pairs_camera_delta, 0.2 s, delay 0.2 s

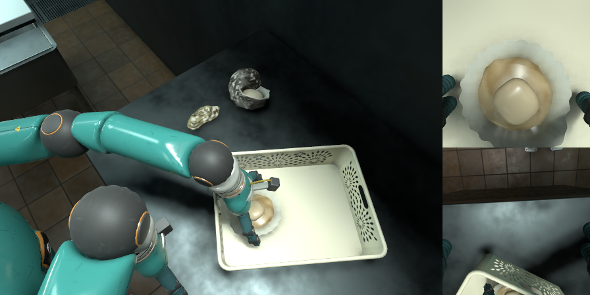R -108 186 491, 0 48 88, -62 -69 38, 126, tips 0 -75 146, 12 74 147, -12 74 147. L 76 137 649, 39 48 79, -5 86 -50, 120, tips 0 69 146, 12 -68 146, -12 -68 146. Camera 1563, 0 -48 -88

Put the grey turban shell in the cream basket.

R: position x=+0 y=+0 z=+0 | L: position x=-14 y=-30 z=-50 rotation rx=-0.2 ry=+1.3 rz=-0.7 grip=+1 thumb thumb_x=+0 thumb_y=+1 thumb_z=+0 index index_x=+0 index_y=+0 index_z=+0 middle middle_x=+0 middle_y=+0 middle_z=+0
